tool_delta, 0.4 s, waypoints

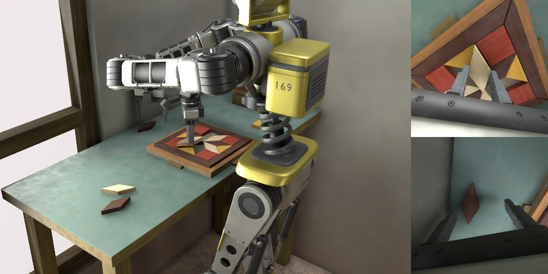R -195 736 1634, 0 100 -1, 98 0 -21, 92. L -45 722 1443, 0 100 0, -12 0 99, 38. Base. Camera 782, 0 45 89, 100 -1 0

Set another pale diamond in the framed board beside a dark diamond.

R500500521500501499500 L500500511500500499490 B500500500
